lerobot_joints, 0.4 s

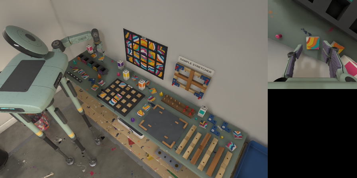R joints -21 101 82 92 78 97 115, 705 -237 65, -1 0 -100, 13 99 0, 62. Torso joints 607. Base. Camera -666 -729 1162, 63 7 -77, 7 -100 -4
{"j1.pos": -21.0, "j2.pos": 100.9, "j3.pos": 82.2, "j4.pos": 92.3, "j5.pos": 78.2, "j6.pos": 97.2, "j7.pos": 114.9, "grip.pos": 52, "t1.pos": 607.2, "forward.pos": 0.0, "left.pos": 0.0, "turn_left.pos": 0.0}

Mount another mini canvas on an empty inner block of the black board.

{"j1.pos": -21.3, "j2.pos": 99.5, "j3.pos": 83.8, "j4.pos": 93.5, "j5.pos": 80.1, "j6.pos": 95.5, "j7.pos": 114.5, "grip.pos": 52, "t1.pos": 607.2, "forward.pos": 0.0, "left.pos": 0.0, "turn_left.pos": 0.0}
